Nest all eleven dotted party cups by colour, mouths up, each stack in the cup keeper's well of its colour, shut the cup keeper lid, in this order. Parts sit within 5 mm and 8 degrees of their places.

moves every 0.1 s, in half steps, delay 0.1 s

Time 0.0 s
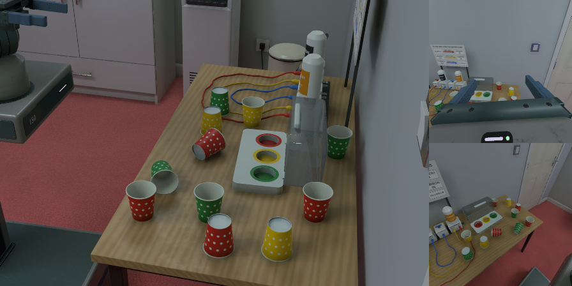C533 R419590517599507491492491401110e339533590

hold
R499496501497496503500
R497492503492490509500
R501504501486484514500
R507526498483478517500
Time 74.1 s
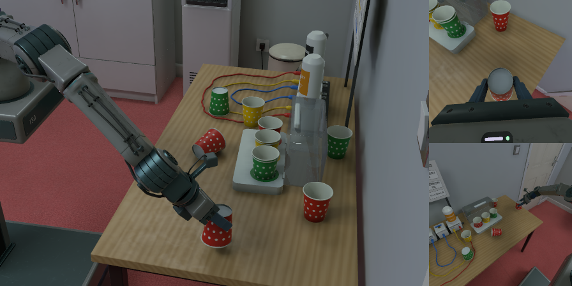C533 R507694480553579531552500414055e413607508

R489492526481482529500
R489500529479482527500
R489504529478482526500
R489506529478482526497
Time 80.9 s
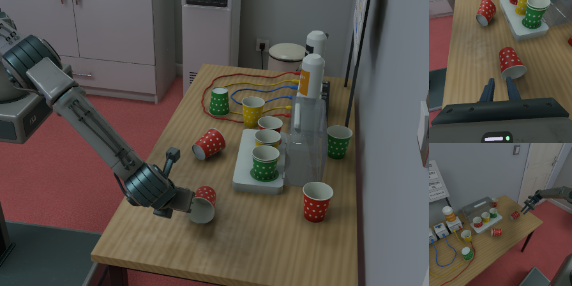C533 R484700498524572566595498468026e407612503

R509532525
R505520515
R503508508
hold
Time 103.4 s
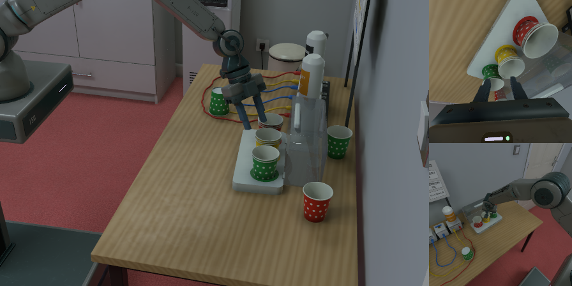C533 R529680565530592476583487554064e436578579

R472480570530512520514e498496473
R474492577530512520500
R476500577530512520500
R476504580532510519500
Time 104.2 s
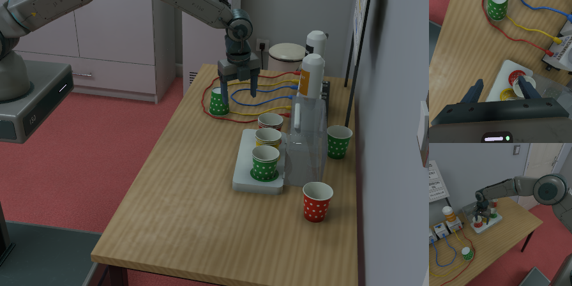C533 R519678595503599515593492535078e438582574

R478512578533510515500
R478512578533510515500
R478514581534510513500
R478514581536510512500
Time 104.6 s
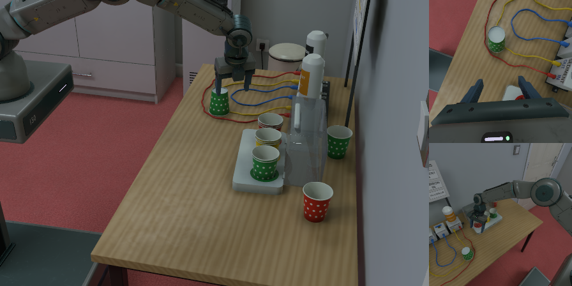C533 R514680612494592538596496526078e440586572

R478516581536508512500e512536476
R478518581536508512500
R478522576534508510500
R480522561528508508500
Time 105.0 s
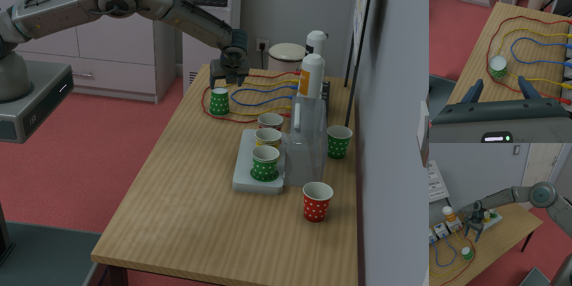C533 R509684632489577563598499518078e443595567

R486520544523506505500
R492512523
hold
R500498500501500499500
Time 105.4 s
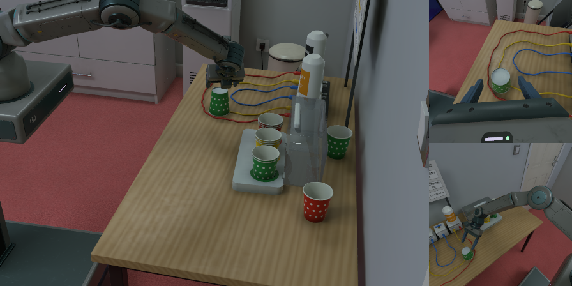C533 R507687638489570571599500515078e444599565

hold
R500500500
R499502501500500500497
R497516506
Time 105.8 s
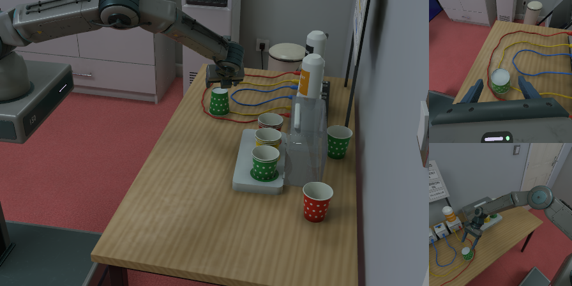C533 R507687638490570571599500515078e444600564

R497530509
R496540516500500500497
R495544520
R495546523500500500497
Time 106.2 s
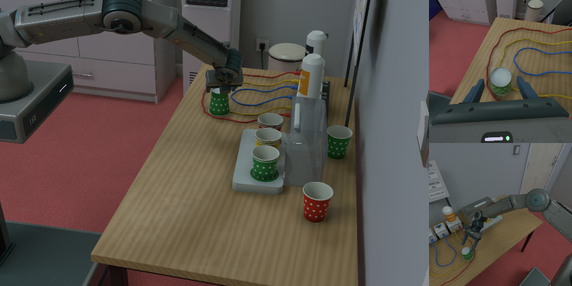C533 R506694640489569571599500515072e445603565

R498544523
R498534520500500500497
R499522513
R499510504500500500497
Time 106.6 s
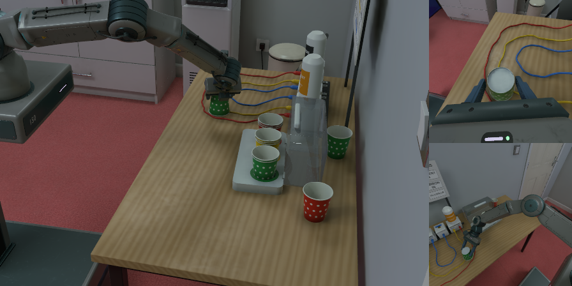C533 R505702645489569571599500515066e447609569

hold
R500498500500500500497
hold
R500500500500500500497
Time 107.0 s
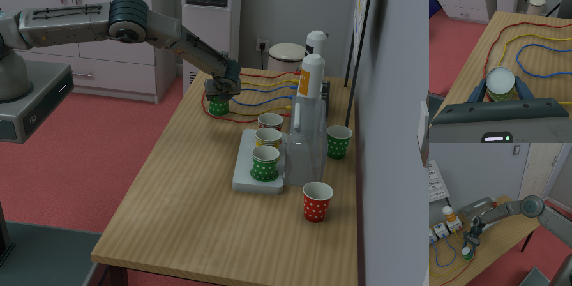C533 R505703645489569571599500515060e447610569

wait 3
R500498500500500500497
hold
R500500500
hold
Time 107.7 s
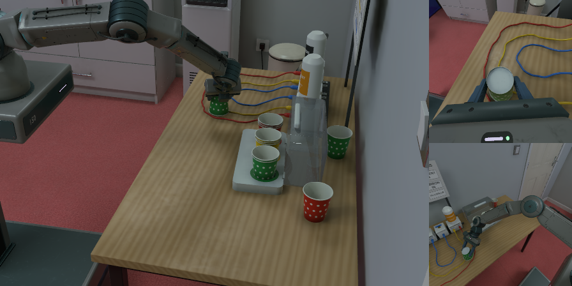C533 R505703645489570571599500515057e447610569

R500496500500500500497
R499476499494500500500
R498458496489498497500
R498458490479496496500
R497468483469494495497
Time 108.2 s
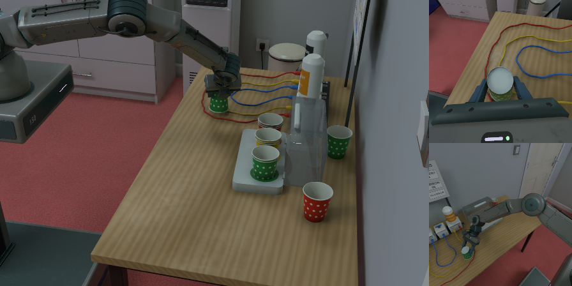C533 R505698645489572568599500516056e446605571

R497476477464494494500
R495484470464494494500
R492492465464494494500
R491498463463494492500
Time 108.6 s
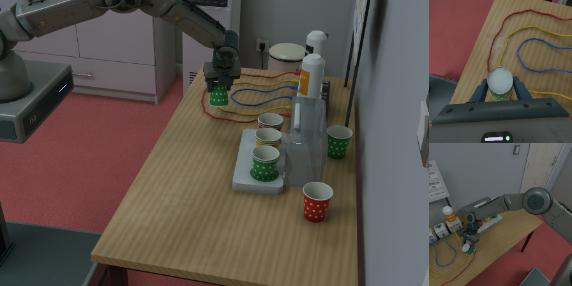C533 R504693640490587549598500520054e443593580

R491502463463494492497
R492506465463494492500
R492508465464494491500e486478544
R491510466464494491500
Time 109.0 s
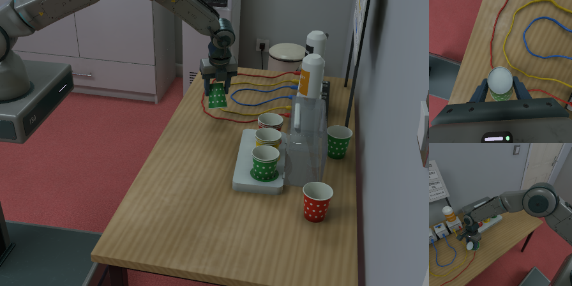C533 R502693632494597524597500525053e439585590

R492512465464494491500
R491512466464492491500
R489512468466492490497
R491514466466494490500
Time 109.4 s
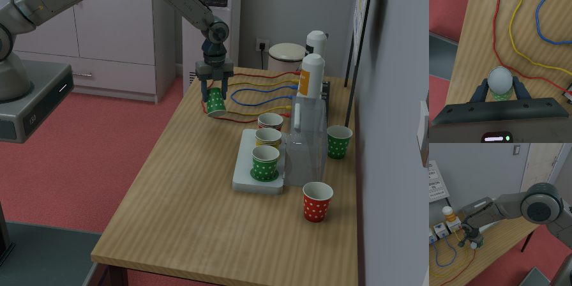C533 R501696625500600498596500530053e436582600

R492514468464494488500
R494516469464494488500
R491516469464494488500
R492518468467494488500
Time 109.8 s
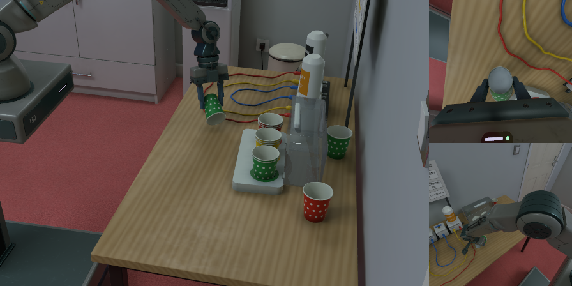C533 R499699617510596473594500534052e431582614

R492520468467492488500
R494520469466494487500
R494522472466494487500
R494522475466494487500
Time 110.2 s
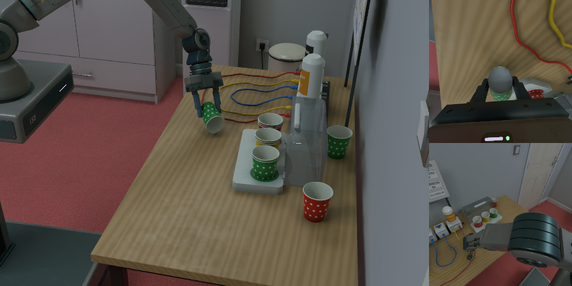C533 R498703610522583449592500539051e425590632

R494524472467494485500
R495524476467494485500
R498520482476494488500
R500514489483496492527
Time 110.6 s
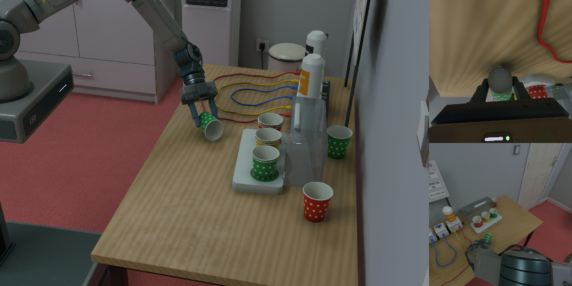C533 R497708604532566432590500544051e420603645

R498506493
hold
hold
hold
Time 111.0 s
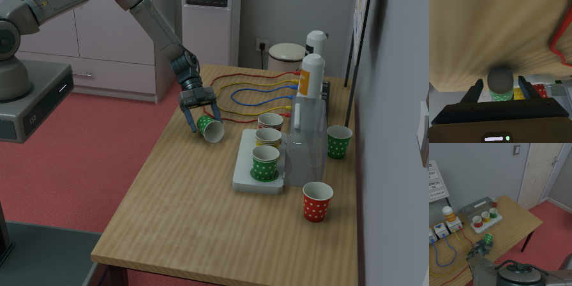C533 R497709603535562430590500545078e419606647

hold
R500490497509500503500
R498480496517500508500
R500474492527502512500
R501476490531502513500
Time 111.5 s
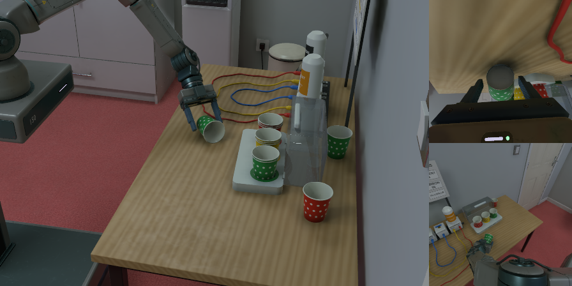C533 R497707603532569435590500545078e422596640

R503476489533502515500
R500476489534502516500
R501474487534502516500
R501476484534502516500
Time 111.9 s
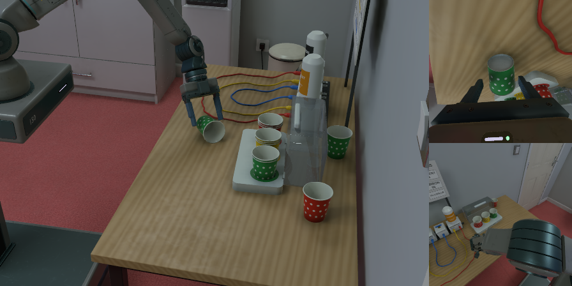C533 R497702601522586453590500543078e428582621

R502478483536504515500
R502478483534504513500
R502480480534502513500
R502482480536502515500
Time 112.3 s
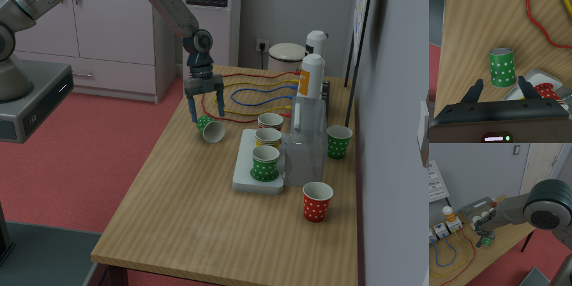C533 R497698598513595473591499541078e431576604

R502484477536504515500
R502484477534504513495
R501488476534502513500e507514394
R502490474536502515486
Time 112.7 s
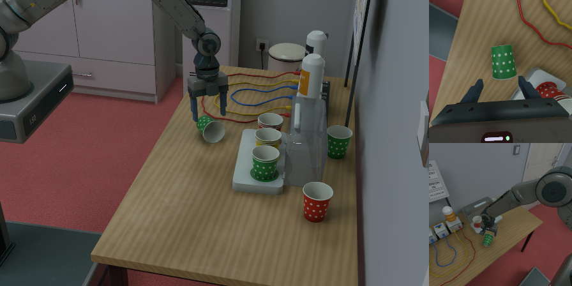C533 R498693593501600501592498538073e433574576

R502492472536502515500
R501494473534502513490
R499498475534504513500
R499500475536504512489
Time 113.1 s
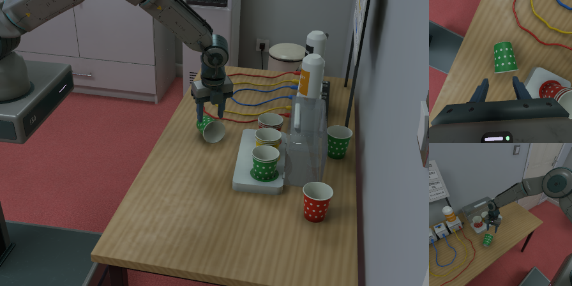C533 R498691588492596526593498536053e434581558

R498504473537504513500
R498506473536504512490
R497508475536502512500
R497510477533502512494
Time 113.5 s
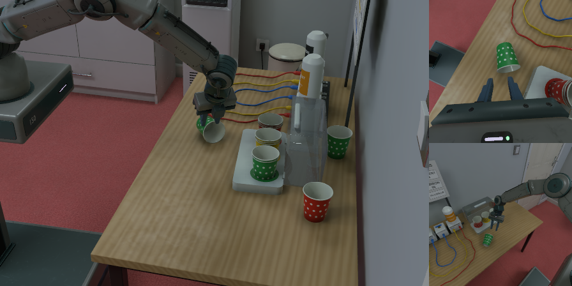C533 R498692583485586548594498533032e435590547

R495510482529502511500
R495510487523502508500
R497506494513502504500
hold
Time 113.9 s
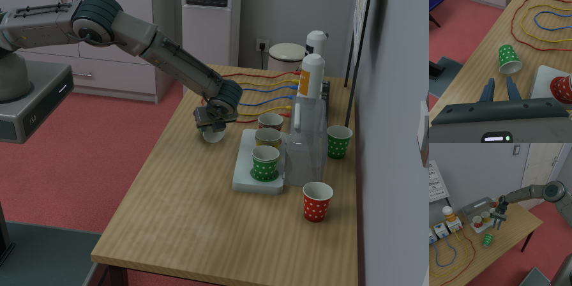C533 R497694579480572566595498531026e435603537

hold
R500500500
R499502501
R495508514
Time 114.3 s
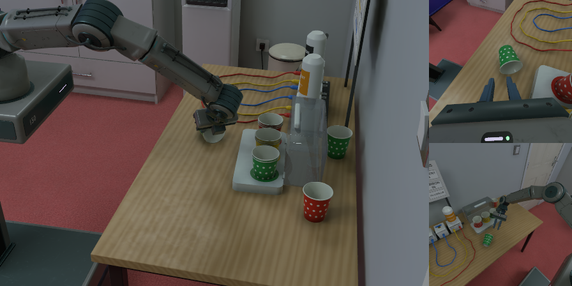C533 R497694579480572567595498531026e435603537

R489516529500502500500
R487528537500504500500
R488536538
R490542537
